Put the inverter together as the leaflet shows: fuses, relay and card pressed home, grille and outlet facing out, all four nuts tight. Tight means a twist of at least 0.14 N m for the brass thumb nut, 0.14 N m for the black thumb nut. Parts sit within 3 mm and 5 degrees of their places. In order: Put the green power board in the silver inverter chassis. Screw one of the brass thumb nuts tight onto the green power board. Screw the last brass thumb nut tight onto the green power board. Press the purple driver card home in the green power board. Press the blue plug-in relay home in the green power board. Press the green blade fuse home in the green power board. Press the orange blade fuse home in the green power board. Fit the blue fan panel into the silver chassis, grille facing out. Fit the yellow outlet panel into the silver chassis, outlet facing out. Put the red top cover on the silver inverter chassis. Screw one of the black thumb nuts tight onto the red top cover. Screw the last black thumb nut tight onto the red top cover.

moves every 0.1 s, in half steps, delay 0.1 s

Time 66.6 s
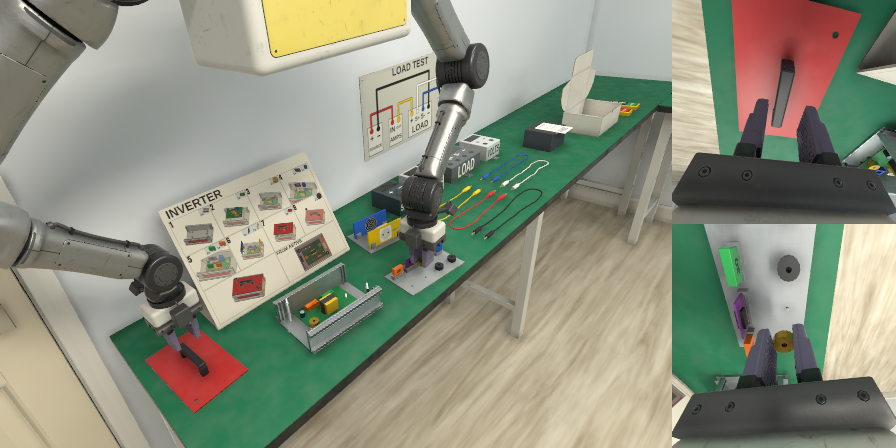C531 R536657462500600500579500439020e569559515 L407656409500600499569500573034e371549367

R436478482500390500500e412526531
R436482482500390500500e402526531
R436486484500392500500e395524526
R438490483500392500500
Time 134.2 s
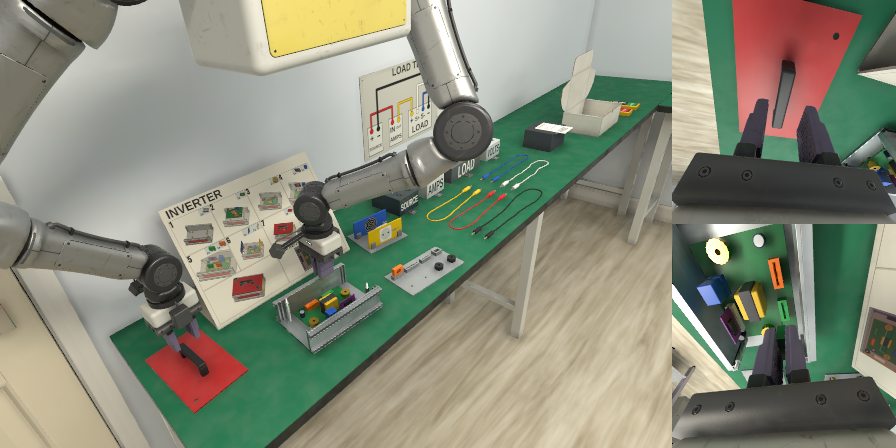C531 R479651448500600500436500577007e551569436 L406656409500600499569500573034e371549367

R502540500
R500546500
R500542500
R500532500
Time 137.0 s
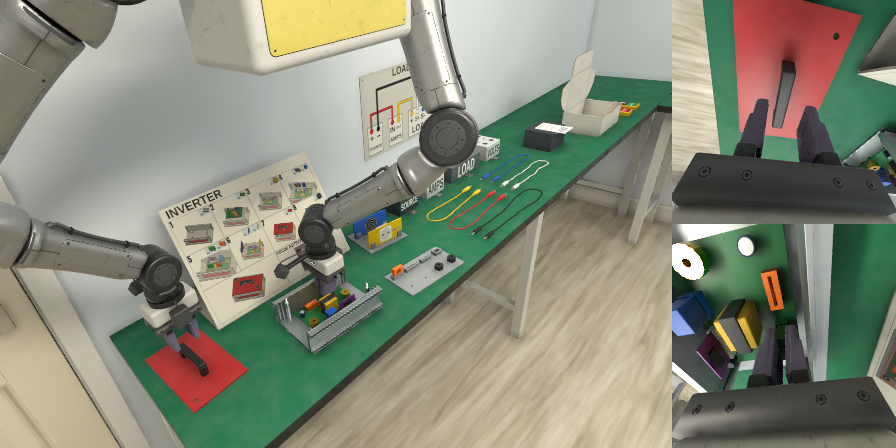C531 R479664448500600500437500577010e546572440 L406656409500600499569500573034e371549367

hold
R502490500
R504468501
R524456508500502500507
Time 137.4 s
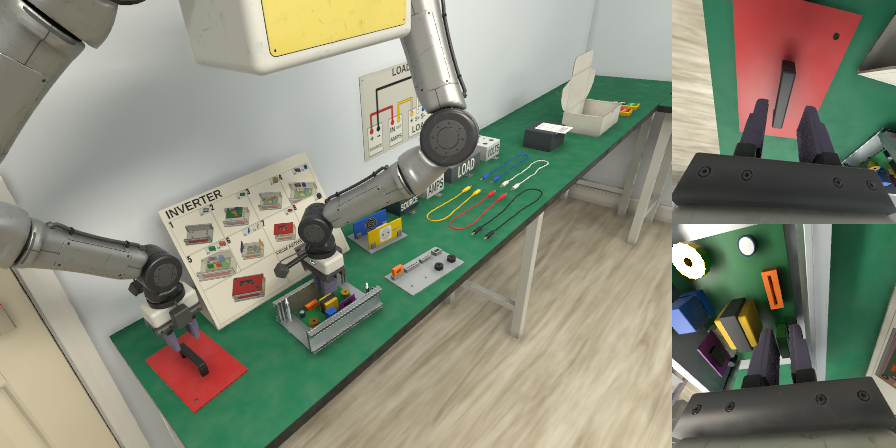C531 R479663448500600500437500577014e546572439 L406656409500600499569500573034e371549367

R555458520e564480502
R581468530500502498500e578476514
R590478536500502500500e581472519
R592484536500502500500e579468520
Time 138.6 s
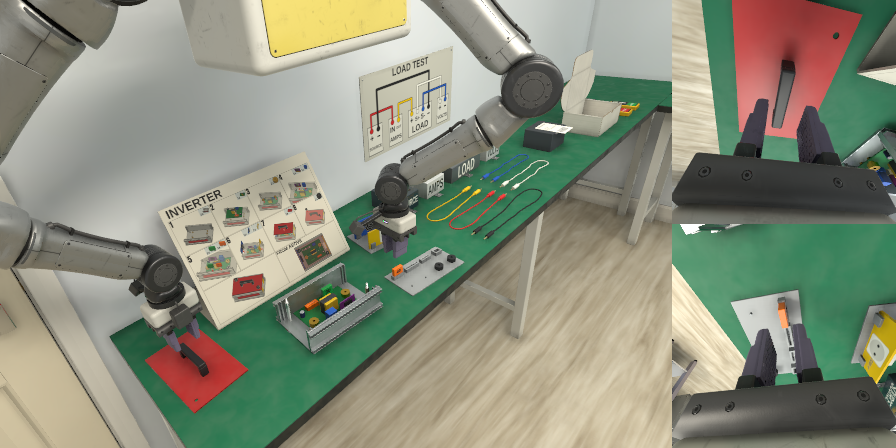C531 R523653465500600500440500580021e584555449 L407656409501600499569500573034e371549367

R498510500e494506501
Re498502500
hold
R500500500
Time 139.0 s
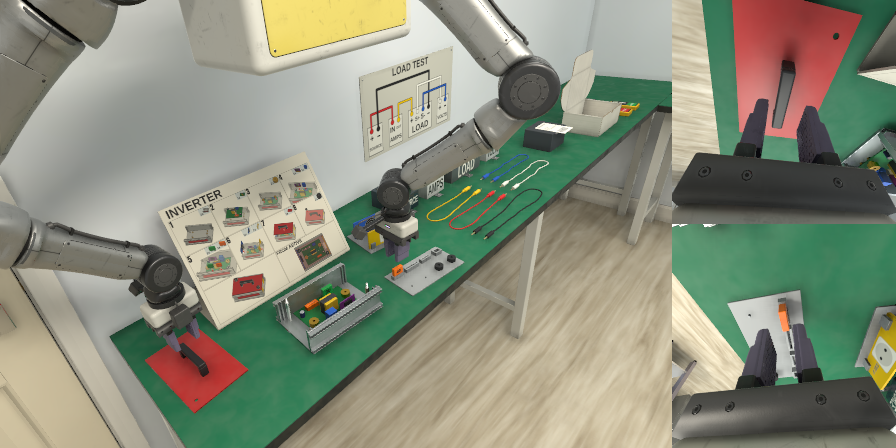C531 R523656466500600500440500580021e583556450 L407656409500600499569500573034e371549367

R500514500
R500536500
R498550498
R498550498
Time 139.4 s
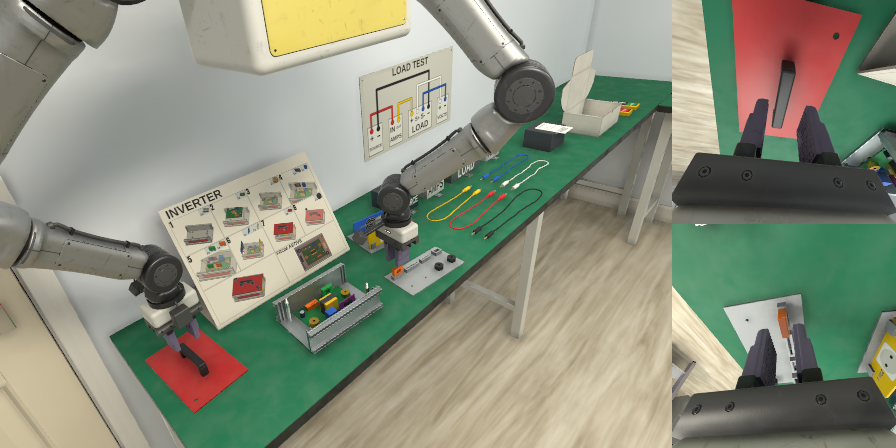C531 R523661466500600500440500580021e581558450 L407656409500600499569500573034e371549367

R500536500500502500478
R502518500e491508506
R502506500e499504506
hold
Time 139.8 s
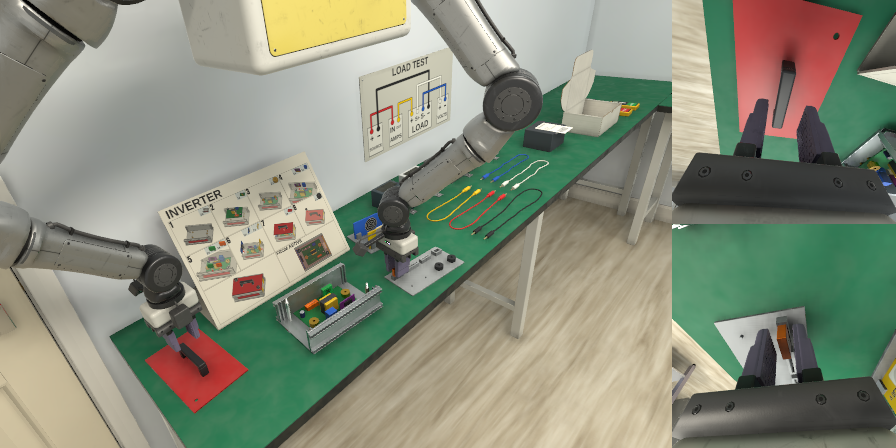C531 R523667465500600500441500581021e577561451 L406656409500600499569500573034e371549367

hold
hold
hold
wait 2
R500474500
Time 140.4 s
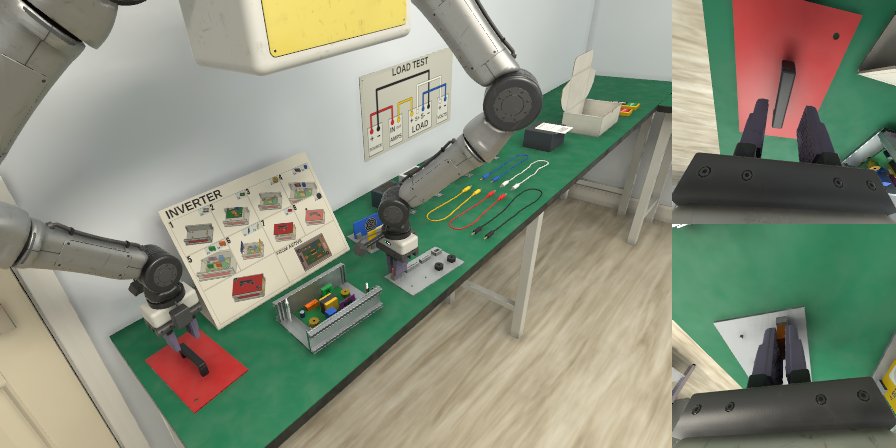C531 R523667465500600500441500581007e577561451 L407656409500600499569500573034e371549367

R496450499
R477436488500498500500
R451434479e499490474
R427446467500498500500e476506468
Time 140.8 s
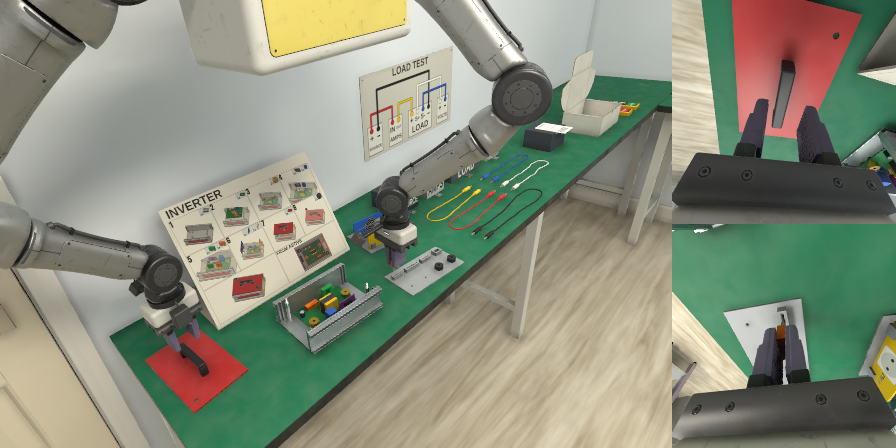C531 R521659465500600500440500580007e580558449 L407656409501600499569500573034e371549367

R411462462e455520464
R405474459502498500500e440526460
R402480457e432526462
R404484455500498500500e429526467
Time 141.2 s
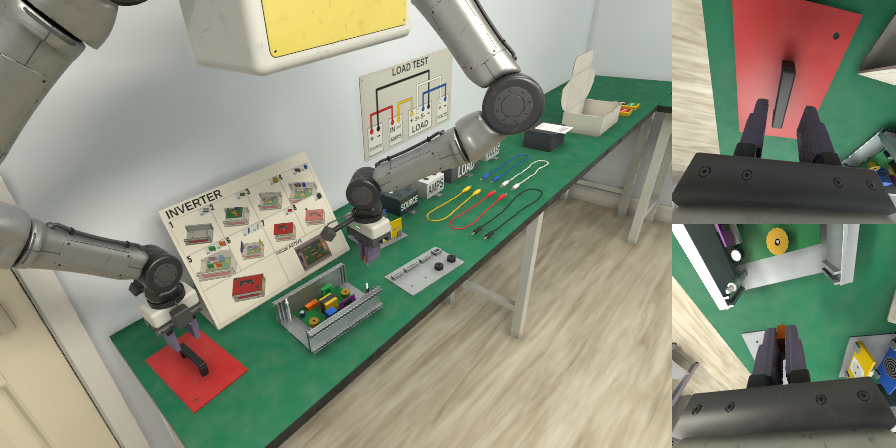C531 R504649457500600500439500579007e572561441 L407656409500600499569500573034e371549367

R404488457498496500500
R404492457
R407496458500498500500
R418502464500498500500e428516485
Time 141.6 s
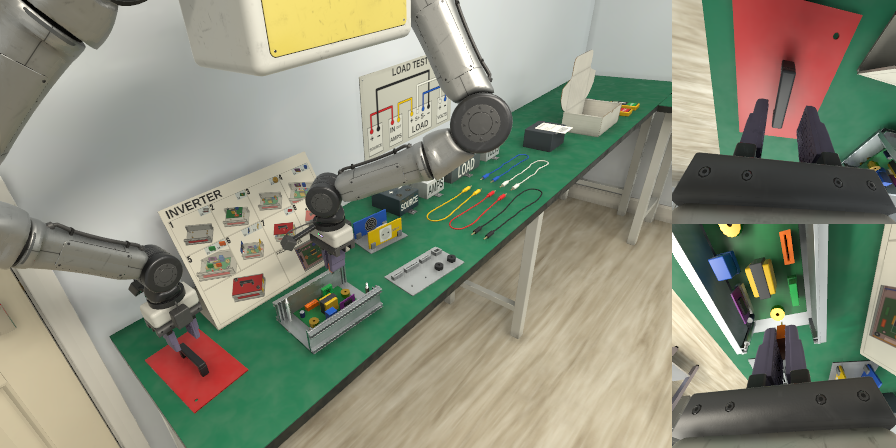C531 R483647447500600500438500578007e556566434 L407656409500600499569500573034e371549367

R438510473500498500500e444514496
R467518486
R491522494
R502516500
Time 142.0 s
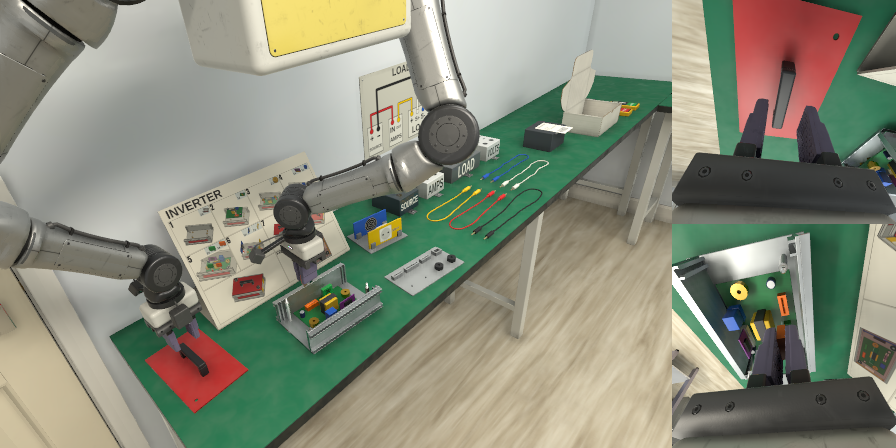C531 R469649441501600500437500577007e543569431 L406656409500600499569500573034e371549367

hold
hold
hold
R502520502
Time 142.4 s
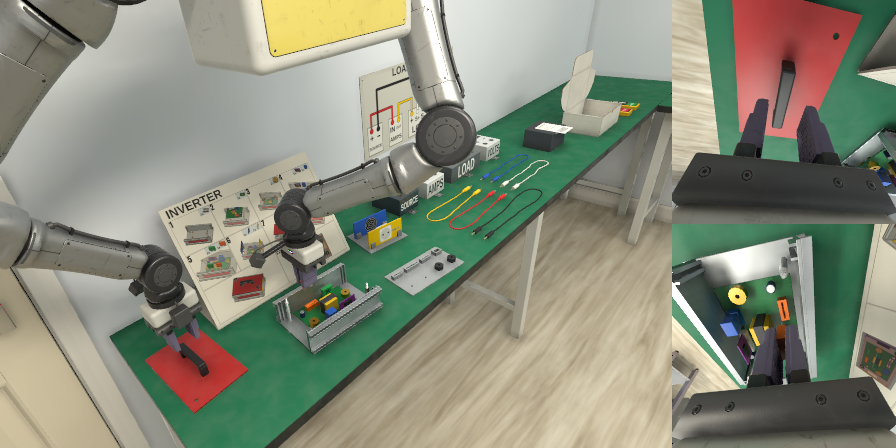C531 R469651441500600500437500577007e543569432 L407656409500600499569500573034e371549367

R502542502
R500548502
R500544500
R502532500
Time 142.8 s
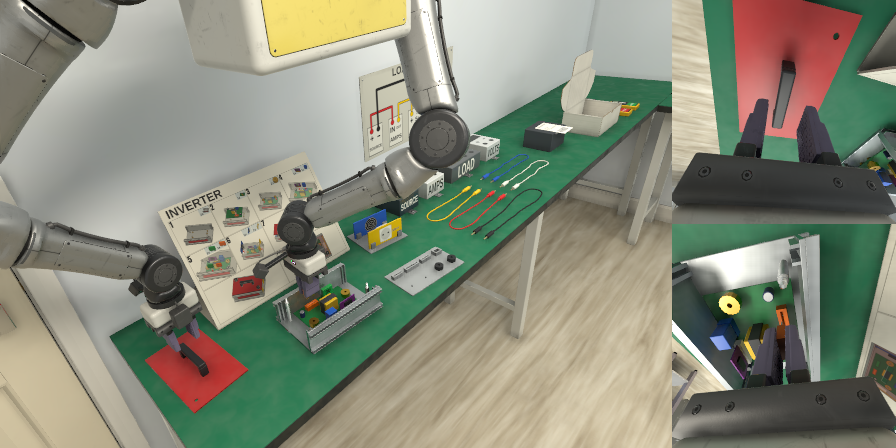C531 R470659441501600500437500577007e540571434 L406656409500600499569500573034e371549367

R502522500
R500518500
R500516500e494506511
R500514500
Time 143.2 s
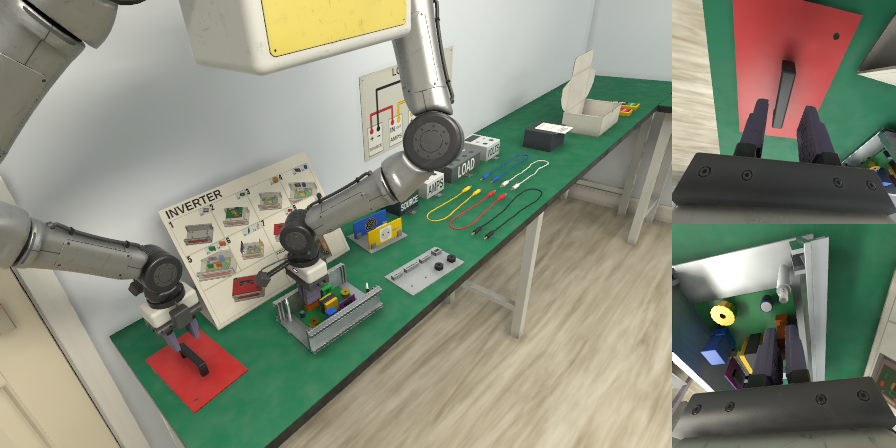C531 R470663441500600500437500577007e538572435 L406656409500600499569500573034e371549367

hold
hold
R502516502
R502524502
R502528502
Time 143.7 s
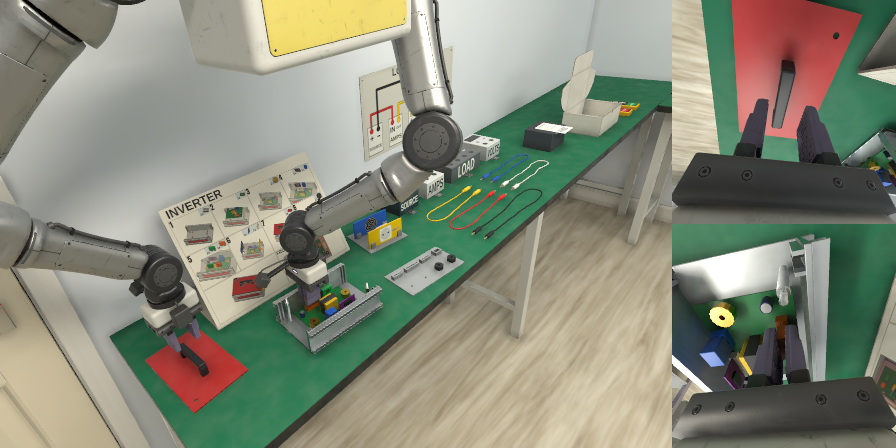C531 R470664441500600500437500577007e538572436 L407656409500600499569500573034e371549367

R502528502
hold
hold
R502520502
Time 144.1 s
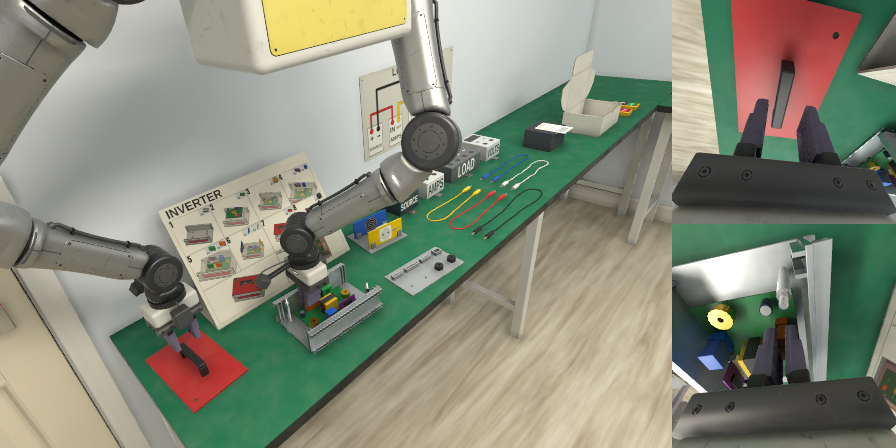C531 R470665441500600500437500577007e537572436 L407656409501600499569500573034e371549367

R502510502
R502504502
R502500502
R502498502
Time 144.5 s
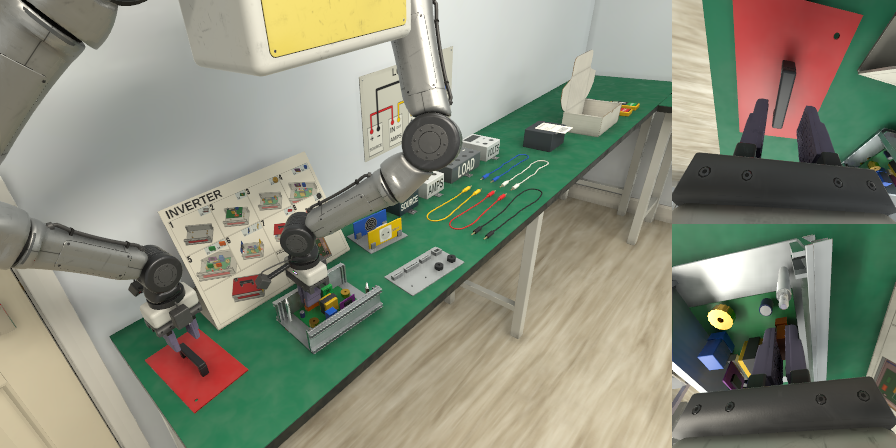C531 R470665441500600500437500577007e537573436 L406656409500600499569500573034e371549367

hold
hold
R502498502500500500510
R502498502500500500507
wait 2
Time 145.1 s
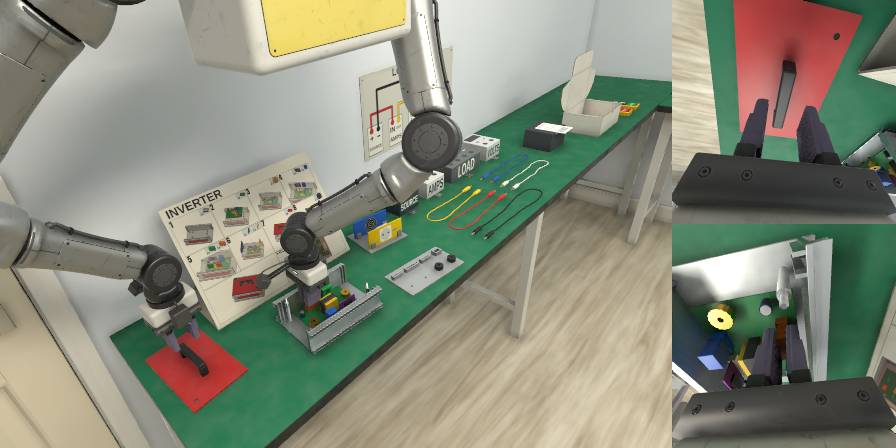C531 R470664441500600500437500577013e537573436 L406656409500600499569500573034e371549367

hold
hold
R500486498
R500464500
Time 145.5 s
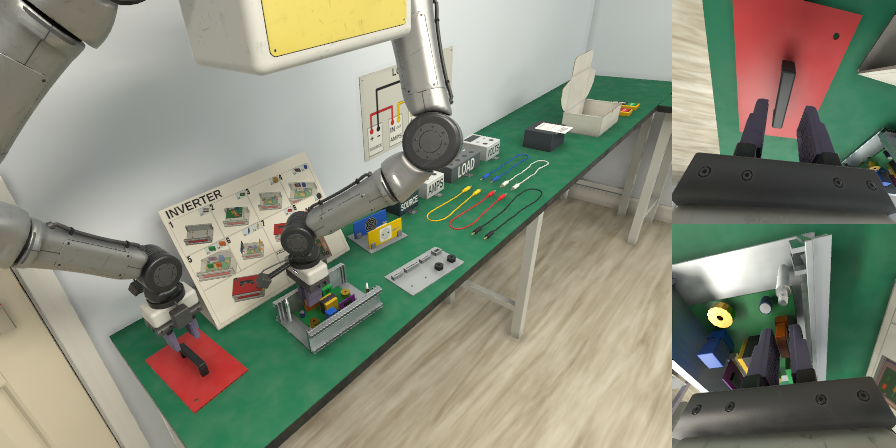C531 R470664441500600500437500577014e538572436 L406656409500600499569500573034e371549367

R507448515e529492494
R518442543500502500500e542494508
R531450569500504500516e546498520
R539464586e545502532
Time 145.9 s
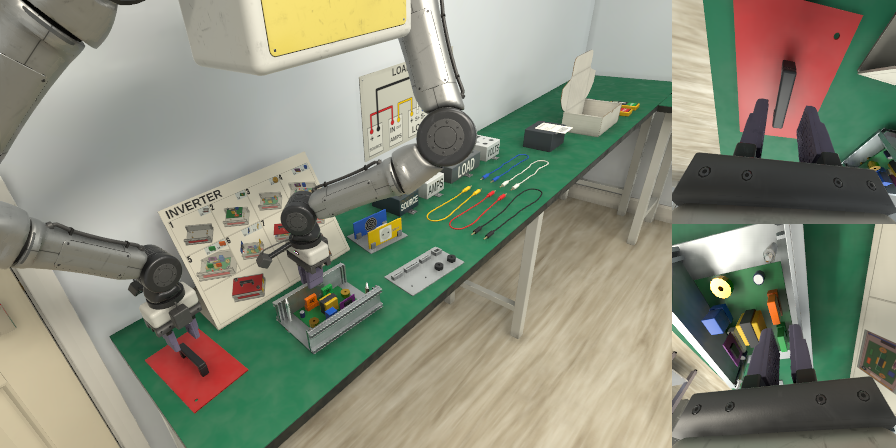C531 R472653447500600500437500578014e544571435 L406656409500600499569500573034e371549367

R542478596500504498500e540506541
R543486598e537508546
R540490596502504500500e534506549
R542492596e532504551
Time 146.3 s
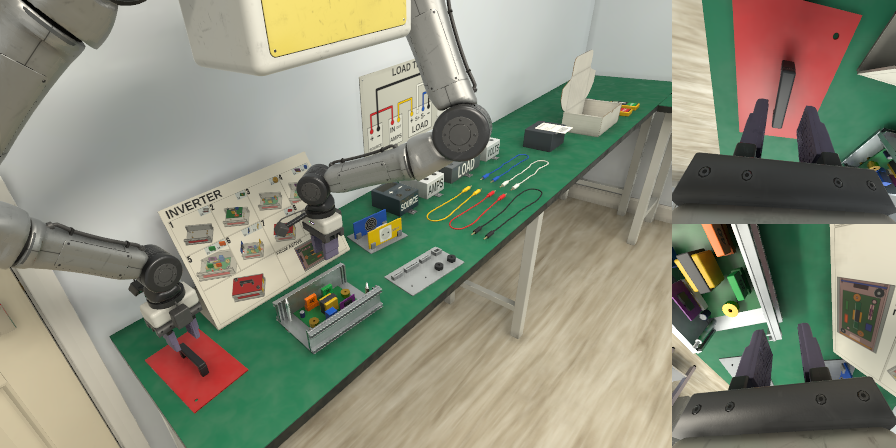C531 R481648467501600500439501580030e553572443 L407656409500600499569500573034e371549367

R543494598500504500500e531504555
R543498598500504500500e529504556
R542500596500504500500e525502556
R542500596500504500500e523500557
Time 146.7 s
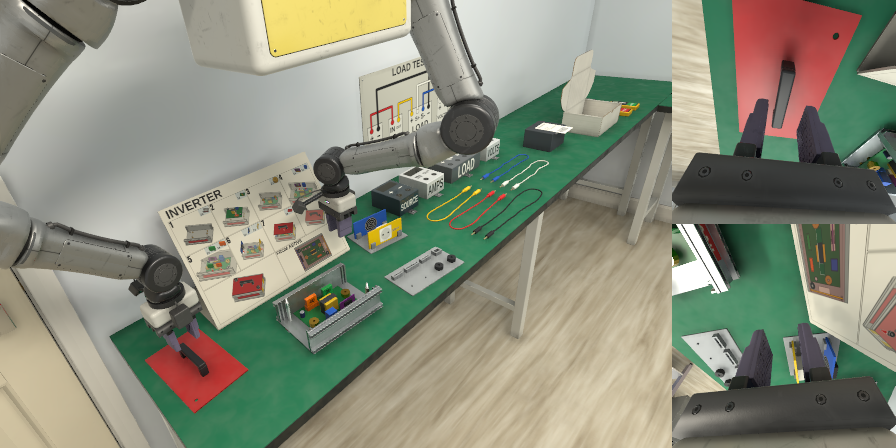C531 R490647488500600500442500581030e559572455 L407656409500600499569500573034e371549367

R542502596500504500500e521500557
R542504596500504500500e519500558
R539508586e514498552
R532512571500502500500e508498543
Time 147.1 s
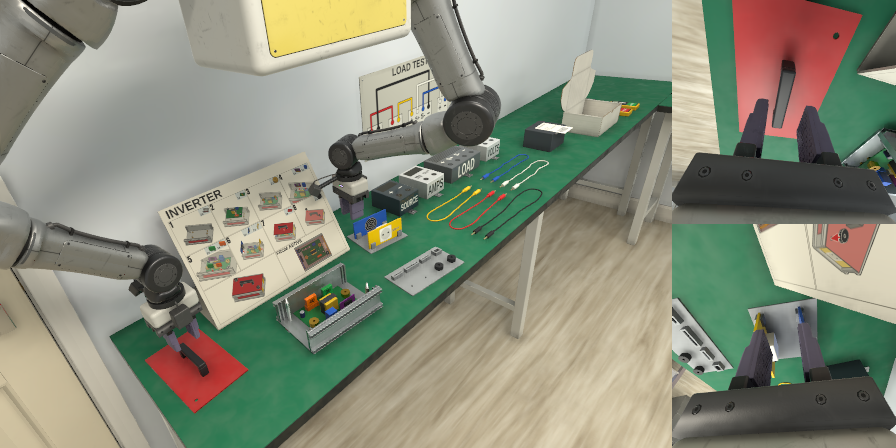C531 R499648509500600500444500583030e564573467 L407656409500600499569500573034e371549367

R521518547e501500528
R510524521e494502513
R503520504e493504503
Re496502499
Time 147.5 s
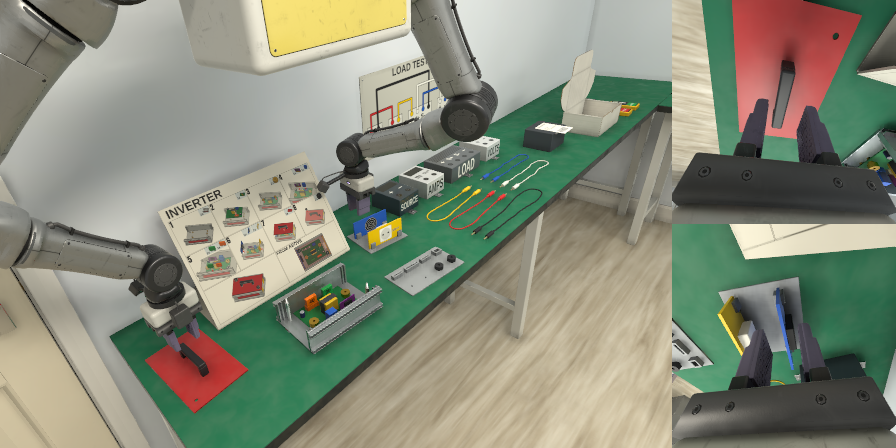C531 R503652517500600500445500583030e564572474 L407656409500600499569500573034e371549367

R500502498
hold
hold
R516504511
R533512522
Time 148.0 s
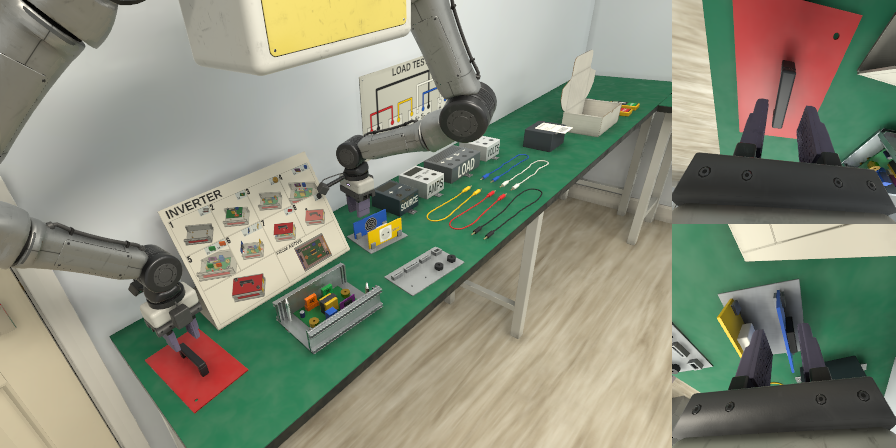C531 R503652517500600500445500583030e564573474 L406656409500600499569500573034e371549367

R535530526502502500500
R528548519
R514550510500500500500
R505540505500500500469
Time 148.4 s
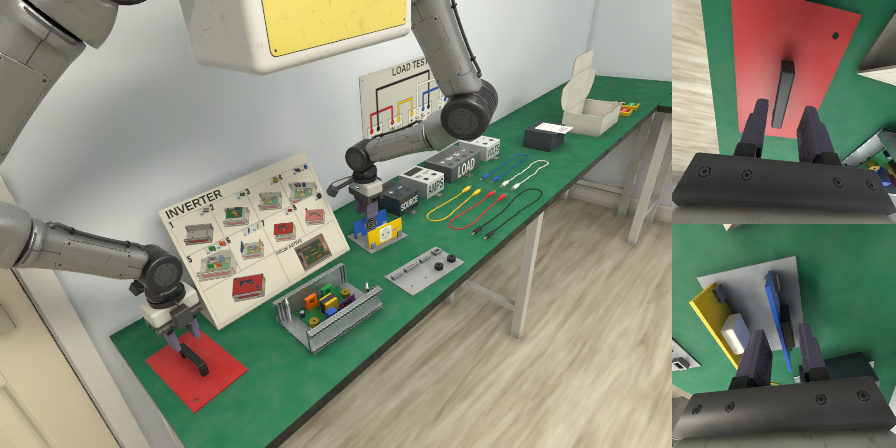C531 R509659522500600500445500584030e564572476 L407656409500600499569500573034e371549367

R498522502e492504510
R500510498
hold
R500500500
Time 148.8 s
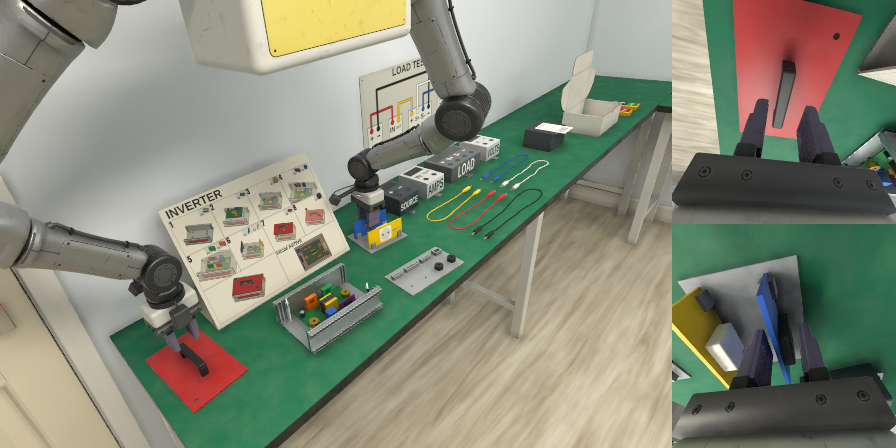C531 R510664522500600500445500584025e562573478 L407656409500600499569500573034e371549367

hold
hold
hold
hold
R500474500
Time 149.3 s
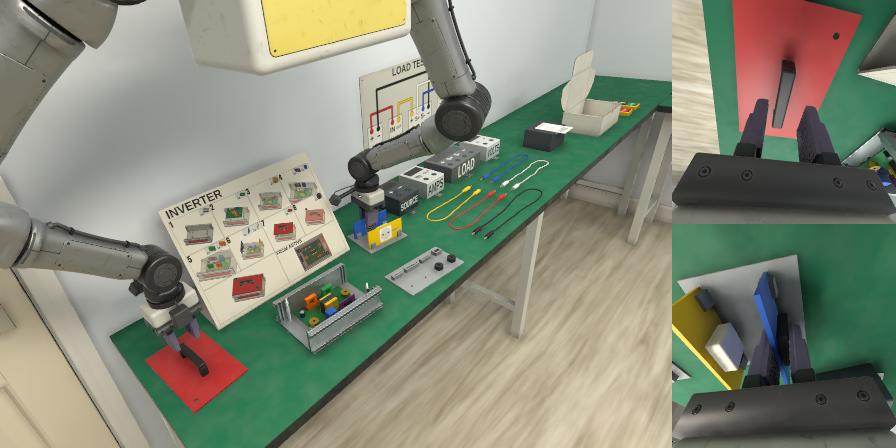C531 R510664522500600500445500584014e562573478 L407656409500600499569500573034e371549367

R499450496500496500500
R497438472500480500500
R489440441500460500500
R484452415500444500500
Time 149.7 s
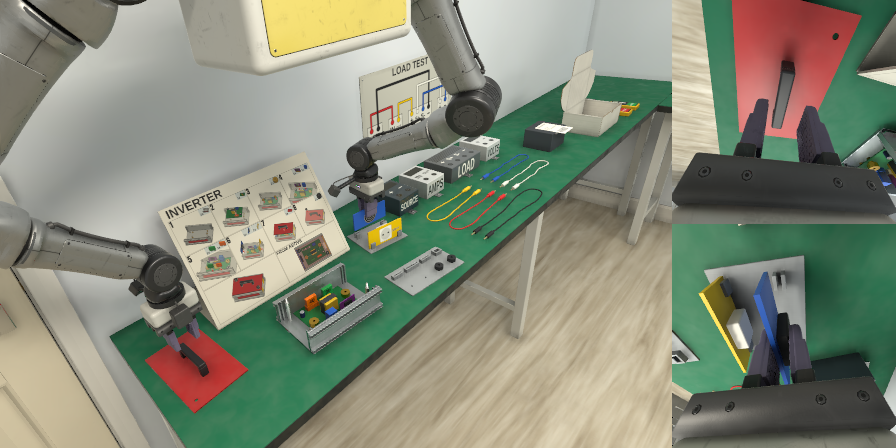C531 R509654518500600501437500578014e567571476 L407656409500600499569500573034e371549367

R482466404500436500500e538476497
R481476398498430498500e529480503
R481482396498430498500e521486502
R481486396498430500500e513492502
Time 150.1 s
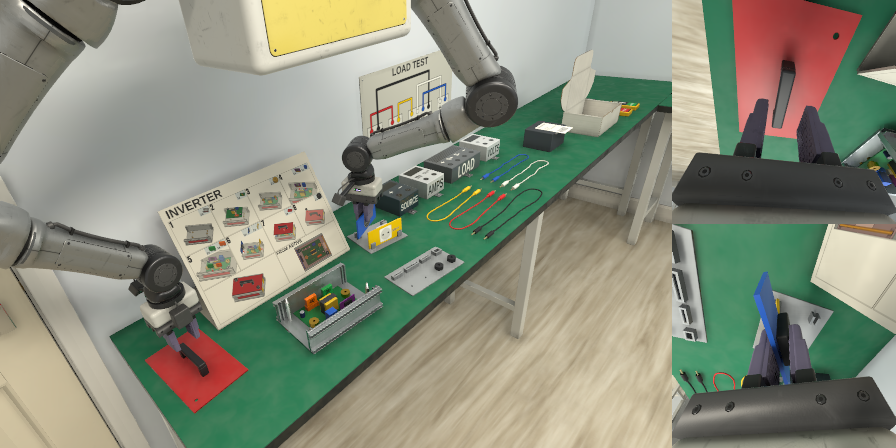C531 R505647498501600501408500539014e575566475 L407656409500600499569500573034e371549367

R481488396500428500500e506496501
R481490396500428500500e498502498
R479492396498430500500e491506498
R481496396498430500500e485512497
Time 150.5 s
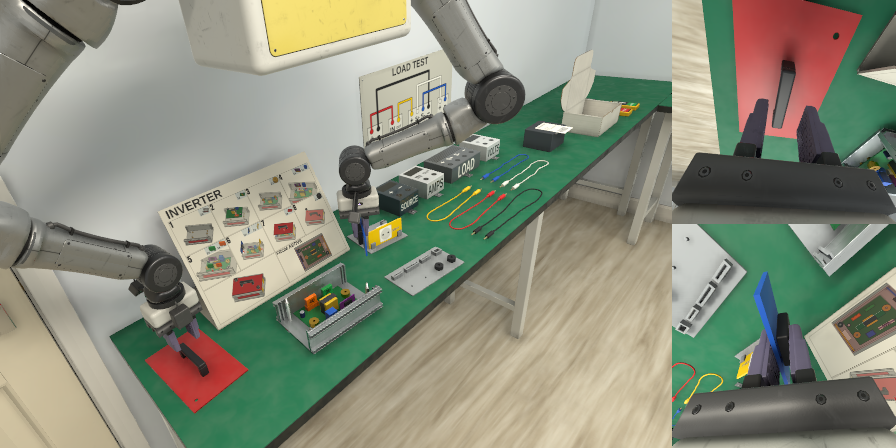C531 R501644475500600501401500487014e577565475 L407656409500600499569500573034e371549367

R481498398500432500500e479514494
R484504413500440500500
R486510434498454500500
R493518465498474500500
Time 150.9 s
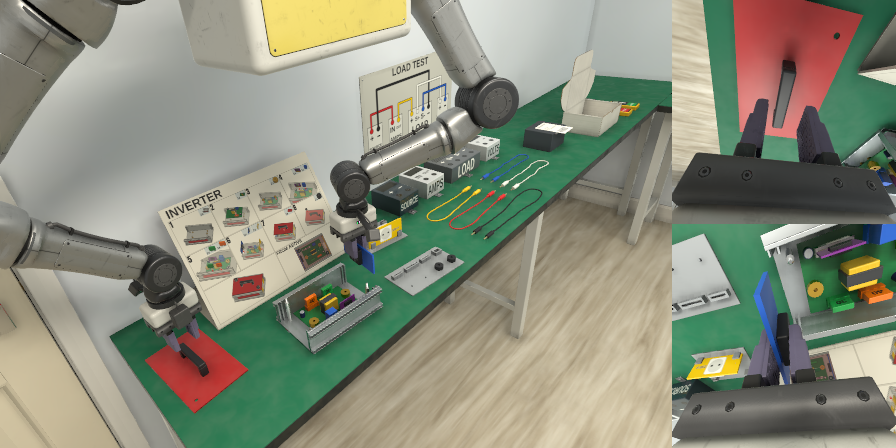C531 R498645455500600501418500443014e572568474 L406656409500600499569500573034e371549367

R498522488
R500516500
hold
R500500500
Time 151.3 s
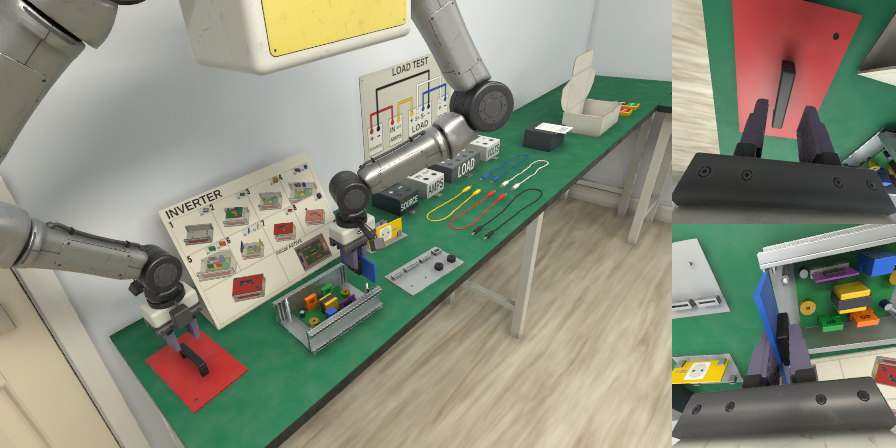C531 R497648452500600500423500437014e569570473 L407656409500600499569500573034e371549367

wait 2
R500504500
R498510500
R498512500
R500512500
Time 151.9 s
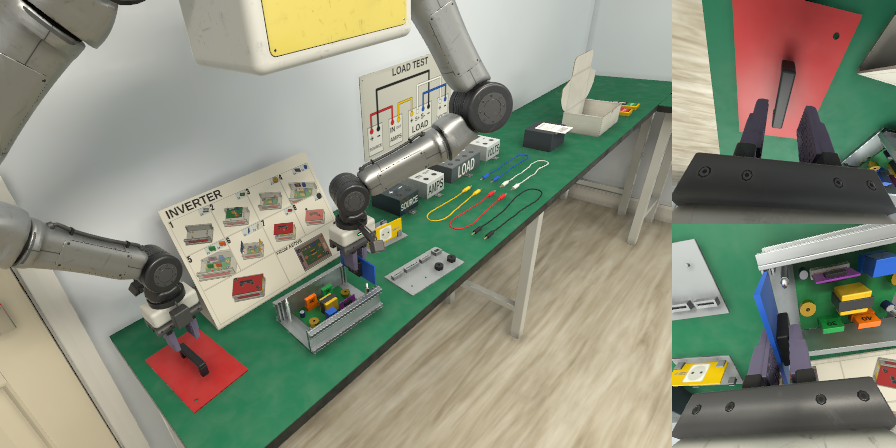C531 R497650452500600500422500437014e569570473 L407656409500600499569500573034e371549367

R500512500
R500512500
hold
hold
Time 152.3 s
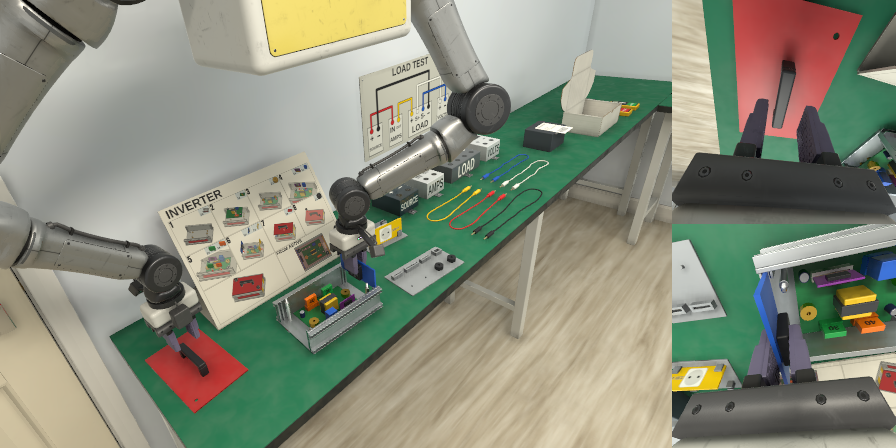C531 R497652452500600500422500437014e568570472 L406656409500600499569500573034e371549367

hold
R500520500
R500538500
R500546500
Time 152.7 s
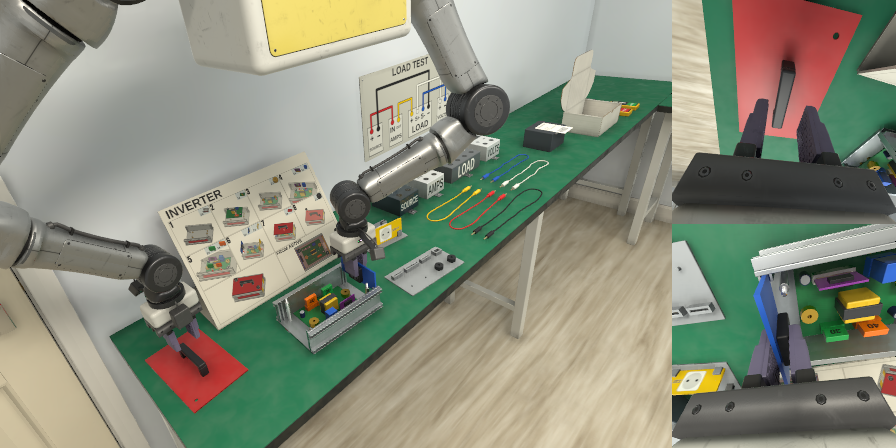C531 R497655452499600500422500437014e567571472 L407656409500600499569500573034e371549367

R500544500500500498510
R500534500500500500508
R500522500
R502512500
